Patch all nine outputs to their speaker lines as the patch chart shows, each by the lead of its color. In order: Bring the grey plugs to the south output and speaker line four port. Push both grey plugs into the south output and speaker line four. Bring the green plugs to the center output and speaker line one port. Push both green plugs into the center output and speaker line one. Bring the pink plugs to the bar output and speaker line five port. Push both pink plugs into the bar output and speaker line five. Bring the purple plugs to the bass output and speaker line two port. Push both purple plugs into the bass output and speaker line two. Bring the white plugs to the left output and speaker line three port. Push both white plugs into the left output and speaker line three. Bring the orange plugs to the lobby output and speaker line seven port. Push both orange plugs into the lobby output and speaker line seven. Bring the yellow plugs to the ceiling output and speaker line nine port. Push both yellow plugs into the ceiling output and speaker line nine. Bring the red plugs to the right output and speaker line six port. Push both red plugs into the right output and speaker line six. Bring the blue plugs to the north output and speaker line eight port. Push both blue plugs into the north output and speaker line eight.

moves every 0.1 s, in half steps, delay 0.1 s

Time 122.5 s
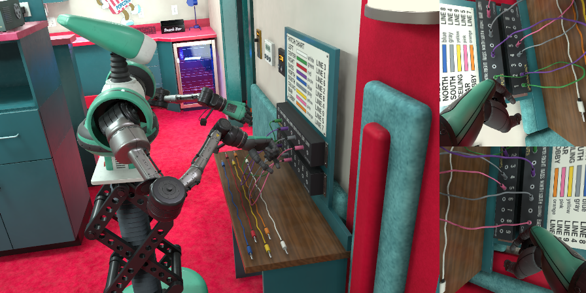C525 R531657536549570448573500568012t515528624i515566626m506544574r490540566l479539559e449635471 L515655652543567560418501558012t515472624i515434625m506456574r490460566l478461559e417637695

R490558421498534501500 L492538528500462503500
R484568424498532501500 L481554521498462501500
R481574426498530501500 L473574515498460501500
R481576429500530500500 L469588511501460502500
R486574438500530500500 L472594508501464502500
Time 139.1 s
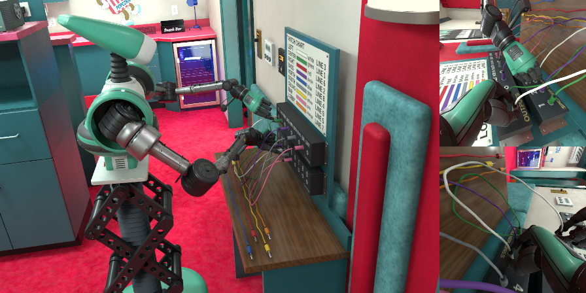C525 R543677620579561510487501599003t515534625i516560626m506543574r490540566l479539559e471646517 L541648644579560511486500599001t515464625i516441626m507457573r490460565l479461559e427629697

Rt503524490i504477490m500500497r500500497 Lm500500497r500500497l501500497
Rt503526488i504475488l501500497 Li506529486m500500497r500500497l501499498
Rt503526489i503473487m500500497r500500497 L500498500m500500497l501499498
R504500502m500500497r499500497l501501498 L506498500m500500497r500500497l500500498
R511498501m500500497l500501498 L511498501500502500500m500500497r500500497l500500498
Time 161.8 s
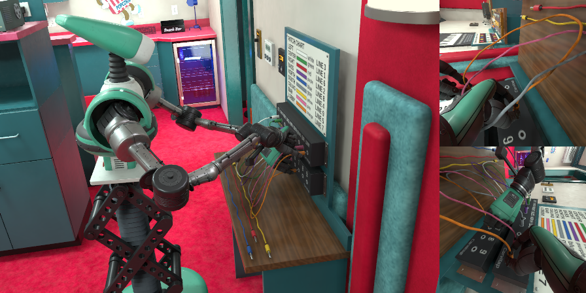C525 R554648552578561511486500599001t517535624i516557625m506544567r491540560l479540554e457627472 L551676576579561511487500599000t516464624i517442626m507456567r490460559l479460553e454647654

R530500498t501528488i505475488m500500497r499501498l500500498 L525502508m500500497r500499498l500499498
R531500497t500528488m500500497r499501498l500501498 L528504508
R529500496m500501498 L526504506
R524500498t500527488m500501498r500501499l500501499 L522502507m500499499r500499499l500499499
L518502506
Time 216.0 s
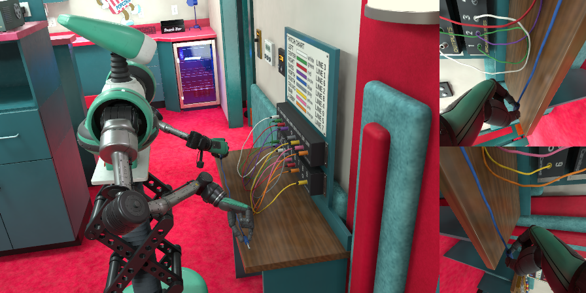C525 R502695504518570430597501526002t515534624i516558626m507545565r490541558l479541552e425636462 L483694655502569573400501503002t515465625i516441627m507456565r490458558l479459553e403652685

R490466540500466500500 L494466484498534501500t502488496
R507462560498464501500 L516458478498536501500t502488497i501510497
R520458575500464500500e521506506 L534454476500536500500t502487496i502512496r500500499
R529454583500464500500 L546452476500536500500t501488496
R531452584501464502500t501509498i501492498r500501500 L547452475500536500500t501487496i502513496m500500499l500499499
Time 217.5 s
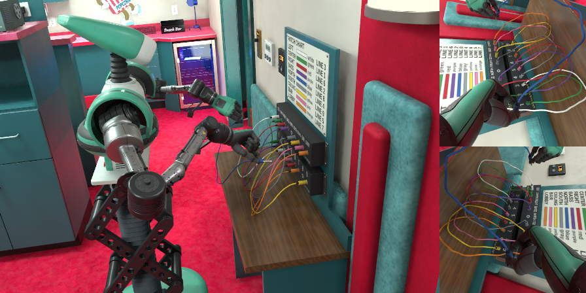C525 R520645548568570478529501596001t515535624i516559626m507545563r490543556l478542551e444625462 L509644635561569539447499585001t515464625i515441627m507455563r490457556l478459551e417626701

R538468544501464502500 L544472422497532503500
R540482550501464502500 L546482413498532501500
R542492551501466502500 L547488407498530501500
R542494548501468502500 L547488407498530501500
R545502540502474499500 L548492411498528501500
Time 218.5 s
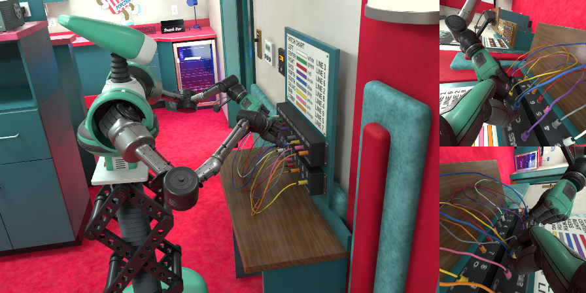C525 R542648568570571508488501599001t515535624i516559626m507545563r490543556l478542551e461633479 L535641597568573508490499599001t515464625i516441627m507455563r490457556l478459551e452635675

R510556502t502510497i502489497l500500499 L531528505
R503560500t501506499i501492498 L521524506t502484495i503516495
R502560499t501506498m500500501r500500501l501500501 L513516502t502488497i502512497
R502556496t500507498i501491497 L508510501t501490497i501510497l501500501
R501550492 Lt501489497m500501501r500500501
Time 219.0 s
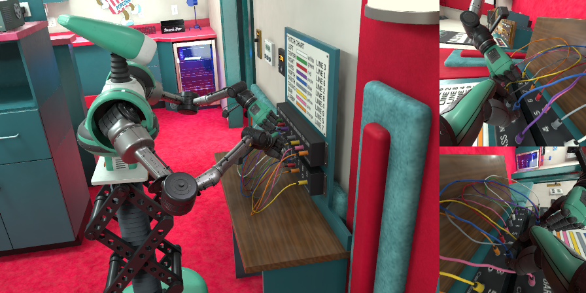C525 R544664568570571508488501599002t515534625i516558626m507545564r490543557l478542552e459638480 L540647598568573508490499599002t515464625i516440627m507455563r490457556l478459551e452636674

R501544489
R501536486 Li502511497m500501502r500501501l500500501
R501530483
R501526483
R503522485
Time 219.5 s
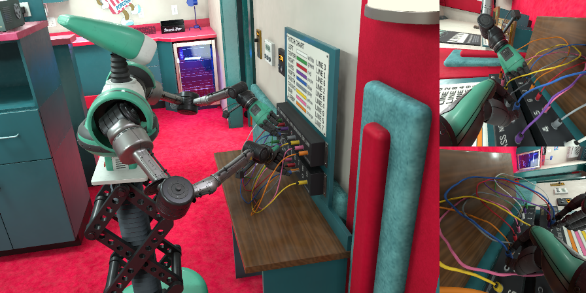C525 R544674564570571508488501599002t515534625i516558626m507545564r490543557l479542552e456639478 L541647598568573508490499599001t515464625i516440627m507456565r490458557l478459552e452636674

R501514489
R500508494
R500504497
hold
hold
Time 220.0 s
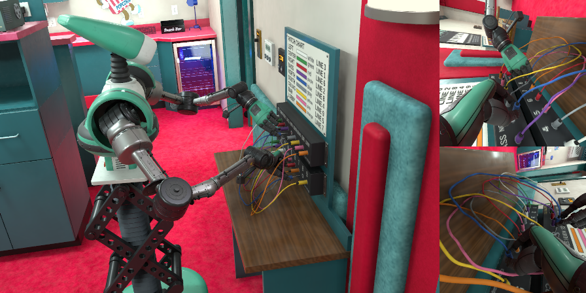C525 R545676562570571508488501599002t515534625i516558626m507545564r490543557l479542552e455640478 L541647598568573508490499599001t515464625i516440627m507456565r490458557l478459552e452636674

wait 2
R501498502501498502500 L501500502
R503496500500498503500 L504500502
R506496500498500504500 L508500501499500498500
R507498502500500506500 L510498499
R507498502501500504500 L510498502
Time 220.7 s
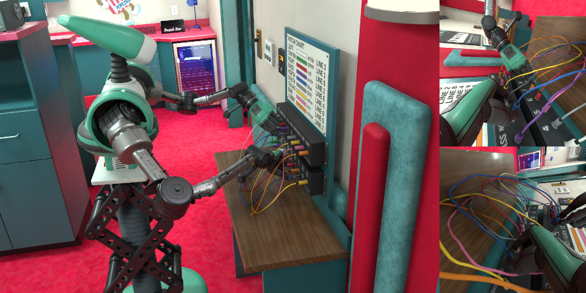C525 R546676563569572508487501599002t515534625i516558626m507545564r490543557l479542552e456639479 L542647598569572507490500599001t515464625i516440627m507456565r490458557l478459552e452636673

R508498501 L510498502
R510498499 L510500502
R510498502 L510500502
R507498502 L508500501
R507500502 L506500500
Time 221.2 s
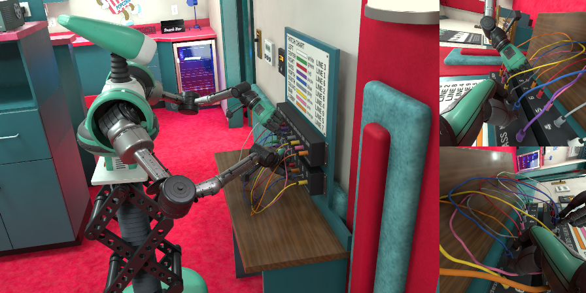C525 R548676563568573509487500599002t515534625i516558626m507545564r490543557l479542552e458639480 L545647598569572507490500599001t515464625i516440627m507456565r490458557l478459552e454635672

hold
hold
hold
R507498499t501512496i502488496m500500501 L507500502t501486495i502516495
R514500501t501515496i502486495m499500500 L515500503t502483494i503518494m500499499r500499499
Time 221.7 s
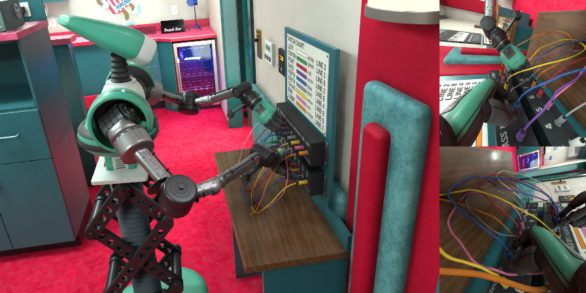C525 R549676563568573509487500599002t515534625i516558626m507545564r490543557l479542552e458640481 L545647598569572507490500599001t515464625i516440627m507456565r490458557l478459552e454635672

R518500503i502485495r500500499l500500499 L520500501l501500499
R521500503t501516495i503484494m500500499 L518500503m500499498
R520498501t501518494i503481493m500500499 L518500503t500481493i502521492r500500499l500500499
R517500501t501522492i504478491 L517502504t500478491i503524490
Rt502524490i505476489 L514502504t500475489i504526489
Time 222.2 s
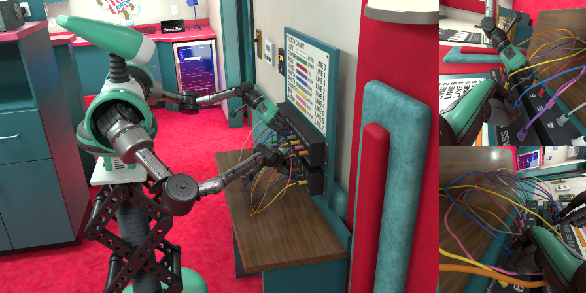C525 R552676563568573509487500599001t516535625i516558626m506545564r490543557l478542551e460640483 L548647598569572507490500599001t517463625i515441627m507455563r490457556l478459551e455635670

Rt502525490i505475489 Lt501480492i504521492
Rt501518493i503482493m500500502r500499502l500499501 Lt500493498i501507498
Rt500505498i501496498m500498504r500497504l500499503 Lt500501500i498499500
Rt499495500i500506500m500499509r500498508l501497506 L507502502t500501500i498498500
Rt498494500i499507500r500499507l501498507 Lt500502500i499498500
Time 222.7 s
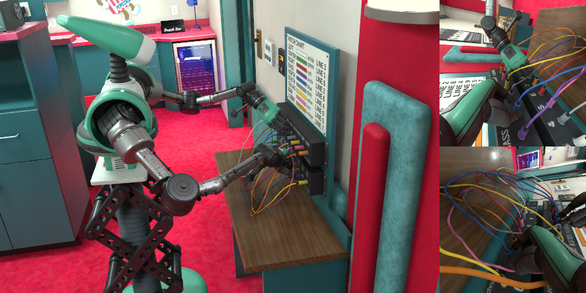C525 R552676563568573509487500599001t516534625i516558626m506543566r490541559l478541553e460640483 L549647599569572507490500599003t517465625i516440627m507455563r490457556l478459551e455635670

Rt498494500i499507500m500500505 Lt499502500i499498500
Rt499497500i499504500m500500502r500500502 Lt499505500i499495499m500500502r500501502l500500501
Ri500501500m500500502r500500501 Lt499506500m500499504r500503503
Lt499504500i500497499m500501505r500502506l501502505
Ri500499500 Lt499501499i500500499m499502507r500501504l501501503
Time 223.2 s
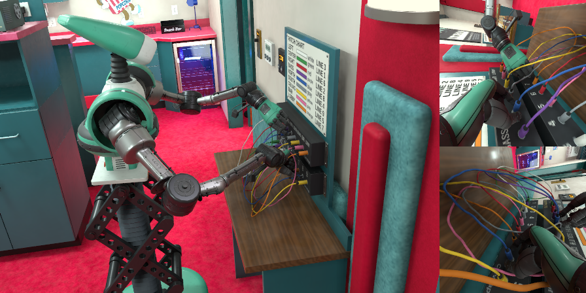C525 R553676563569572509487500599010t515529624i515565626m506543574r490540566l479539559e460640483 L550647599569572507490500599011t516471625i515435626m507454566r490459558l478459552e456635670

Lr500500503l501502506
R503498500500500503500 Lm499501505r500500502
R501498502 Lm500500502r500500502l500501504
R497500500500500494500 L494502500501498492500m500500502r500500502
R492504499500498484500 L489504499501498483500r500500502
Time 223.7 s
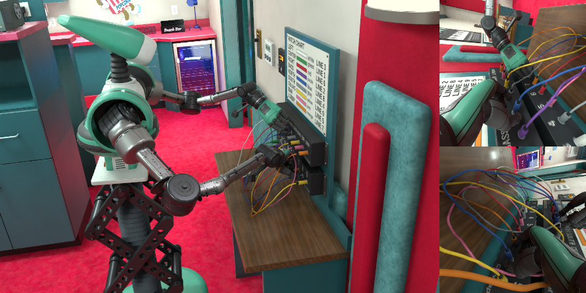C525 R553676564569572510487499599010t515529625i515564626m506543574r490540566l479539559e459640483 L550647599569572508489500599010t516471624i515435625m506457573r490460564l478461559e455635671

R487506498501498480500 L485506497503496479500r500500502
R486506499501500480500 L485504497503496479500i500501500m500499501l501500500
R492504499502500487500 L489502496501498486500
hold
hold
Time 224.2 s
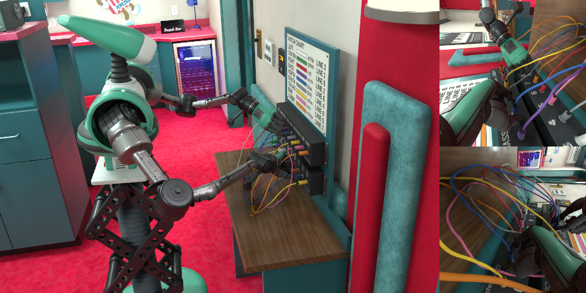C525 R551676563579560511486500599010t515529625i515564626m506543574r490540566l479539559e455642480 L547648598579560510487500599010t516471624i515436625m506456574r490460566l479461559e450639673

R500500500
hold
hold
R499500498497502500500
R500502500t500503500i500497500 Lt499498500i500503500
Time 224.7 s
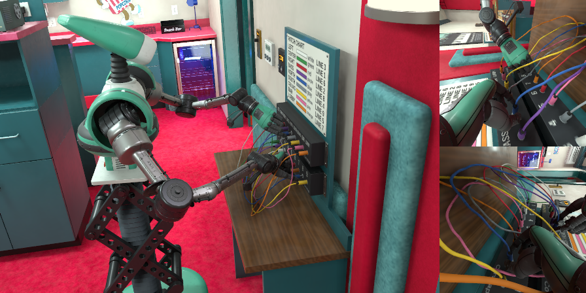C525 R551677563579561510487500599010t515529625i515564626m506543574r490540566l479539559e455642480 L547648598579560510487500599010t516471624i515436625m506456574r490460566l479461559e450639673

R500502500t500506500i500495500 Lt499496500i500505500
Ri500494500
Rt500505500i500494500 Lt500496500i501505500
Ri500498500 Lt500496500i500505500
Rt501511497i502488496m500500499r500500499 Lt501500500i500501500
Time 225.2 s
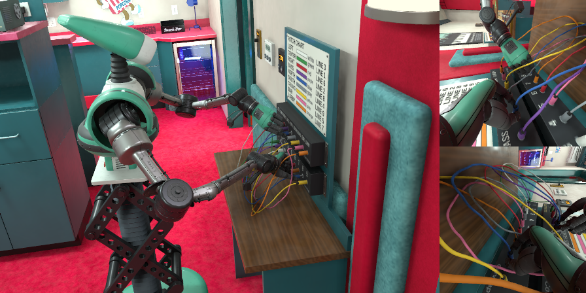C525 R551677563579561510487501599003t515534625i515560626m506543574r490540566l479539559e455642480 L547648598579560510487500599004t515467625i516440626m506456574r490460566l479461559e450639673

Rt502523492i504477491m500500497r500500497l500500498 Lt501490497i502511496m500500499r500500499l500500499
Rt504530487i506470486 Lt502480492i504520491m500500497r500500497l500500498
Rm500500497r500500497l501500497 L501500502t503472488i505527487l501500497
R506498500m500500497r500500497l501501497 L504500502m500500497r500500497
R511498501m500500497 L510498502500498500500i504527487m500500497r500500497l501499497
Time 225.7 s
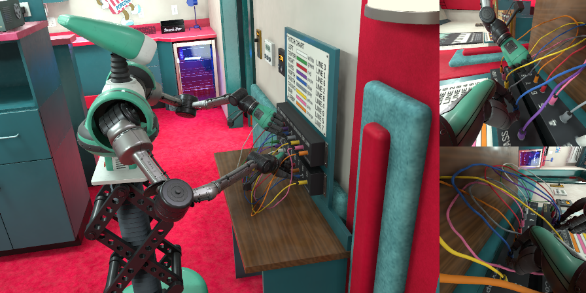C525 R551677563579561510487501599000t515536625i516558626m506544570r490540562l479539556e455642480 L547648598579560510487500599000t515465624i517442625m506456571r490460563l479461557e450639673

R517498498m500500497r500500497l500500498 L514498504m500500497
R521498497t503529487m500500497r500500497l500500498 L519500507m500500497r500500497l500500498
R526498499 L523502509m500500497r500500497l500500498
R528498499m500500497r500501498l500501498 L526500509
R530500498 L528502508m500500497r500499498l500499498
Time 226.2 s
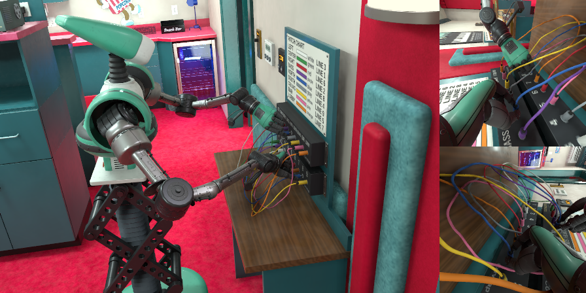C525 R552677563578561510486501599000t516536624i516558626m507544566r490540558l479540553e456642482 L548647598579561510487500599001t517465624i516442625m506456567r490460559l479460553e451638672

R528500499m500500497r500501498 L529502509
R526500499 L526502509m500500497r499499499
R521500497m500501498r499501499l500501499 L522502507
R519498497 Lm500499498r499499499l500499499
hold
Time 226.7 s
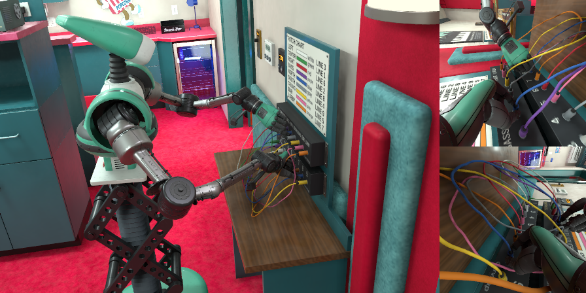C525 R554677563578561510486501599000t516536624i516558626m507545563r490542556l478541551e458642483 L550647599579561511487500599001t517465624i516442625m506455563r490459557l479459552e452638671

R513500500r500502499 L511502504
R506500500 L504502502t501474489r500498499l500499499
R503500500 L500502500
R501500502 L500502500
R504500502
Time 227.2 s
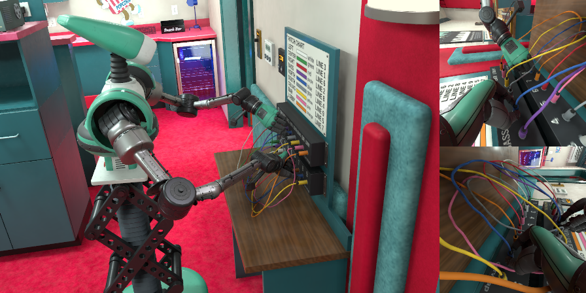C525 R554677563579561510487501599001t515536624i516558626m507545563r490543556l478541551e457642482 L550648598579560511486500599001t516465624i516443625m506455563r490457556l478458551e452638672

R507500502 L504500502
L507500502
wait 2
Rt502526489i505474488m500500501r500499501 Lt501486496i503514495
Rt501513495i502487494m500499505r500498503l500499501 Lt500501500i500501500
Rt500498499i500502499m500499509r500497508l501498506 Li500499500
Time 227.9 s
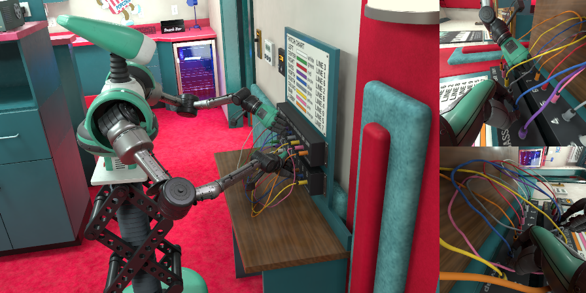C525 R554677563579561510487501599001t515536624i516558626m507545563r490543556l478541551e457642482 L550648598579560511486500599002t516465624i517442625m506455563r490457556l478458551e452638671

Rt499492500i499508500m500499506r500499505l501498507 Lt500501500i499498500
R506498500t499492500i499509500r500499503 Lt499501500
Rt499492500m499500502r500500502l500500503 Lt499502500i499498500
Rt500497500i500502500l500500502 Lt499505500i499495500m500502503r500502503l500502503
Rt501500500m500500502r500500502 Li499494499m500501503r500501503l500501503
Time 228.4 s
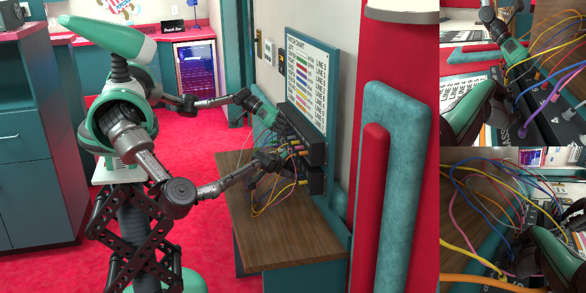C525 R555677564579561510487501599013t514527624i515567625m506544571r490540563l479539558e457642482 L551648599579560511486500599007t515468624i516439626m506455563r490457556l478458551e452638671

Rm500500502r500500502 Li500496500m500501508r500502507l501502506
Rm500500502r500500502 Lm500499505r500500504l501500504
Lm500500503l500500503
Lm500500502r500500502l500500502
R499498498 L497498500m500500502
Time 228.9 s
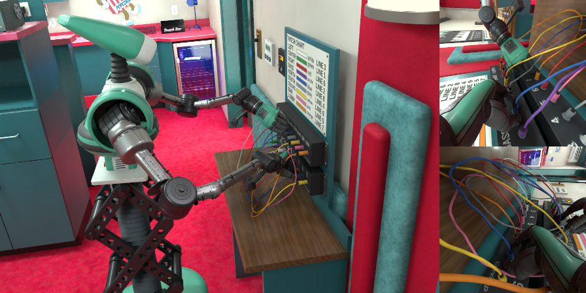C525 R555677564579561510487501599012t515527624i515566625m506543574r490540566l479539560e457642482 L551648599579560511486500599012t515472624i515434626m507456570r490458562l478460557e452638671

R496496498 L494494500r500500502
R489488499 L489488499m500500502r500500502l501500501
R480478499 L482482497m500500502
R468466496 L468476496r500501501
R452454494 L448470495m500500502r500501501l500501501
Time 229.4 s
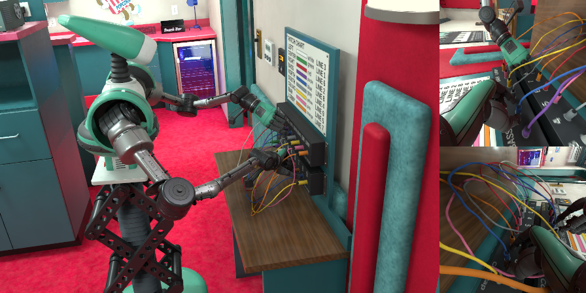C525 R551672563579561510487501599012t515527624i515566625m506543574r490540566l479539560e455641479 L547644598579560511486500599012t515472624i515434626m507456573r490459565l479460559e451638673

R438444493 L432466498
R430436492 L422468504
R424432492498500501500 L420474521t500506500i499495500
R424428492 L429476543t500509500i499492500
R431422494t500494500i500506500 L436480563i500493500
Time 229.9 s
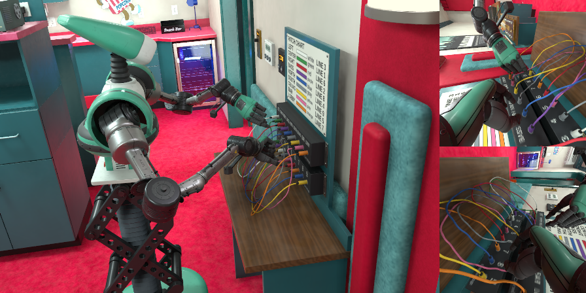C525 R532655560579561509487501599012t515527624i515566625m506543574r490540566l479539560e447632467 L527637602579560511486500599019t515477624i515430626m507456574r490460566l478461560e442637683

R442416497t500492500i500508500 L443480578
R456416498 L451482582
R470420499 L458484576
R482434500 L467488560
R490454501 L480492541
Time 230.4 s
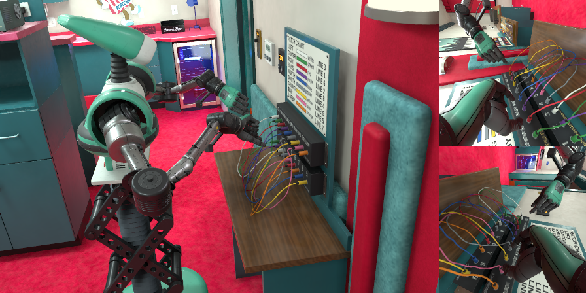C525 R521635560579561509487502599024t515520624i515574625m506544574r490540566l479539560e446623463 L514632621579560511487500599025t515481624i515426626m507456574r490460566l478461560e423626700

R496474498 L488496523
L495496510
R500498500
hold
hold
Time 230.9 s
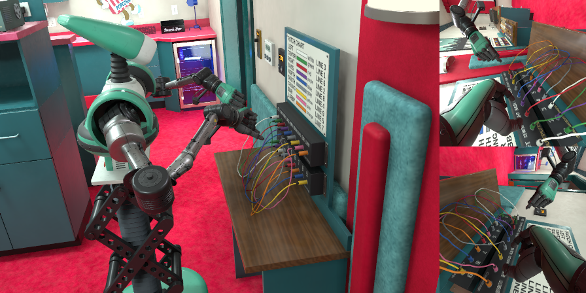C525 R521631560579561509487501599024t515520624i515574625m506544574r490540566l479539560e447622463 L513631624579560511486500599025t515481624i515426626m507456574r490460566l478461560e419623702

hold
hold
hold
hold
hold
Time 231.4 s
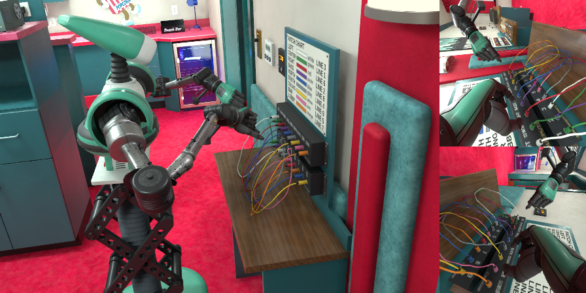C525 R521631560579561509487501599024t515520624i515574625m506544574r490540566l479539560e447622463 L513631624579560511486500599025t515481624i515426626m507456574r490460566l478461560e420623702

L500500500
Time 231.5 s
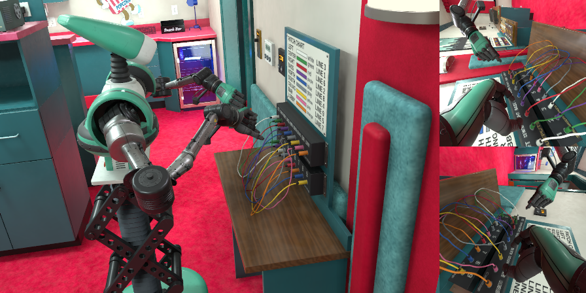C525 R521631560579561509487501599024t515520624i515574625m506544574r490540566l479539560e447622463 L513631624579560511486500599025t515481624i515426626m507456574r490460566l478461560e420623702

hold
hold
R500498500
done
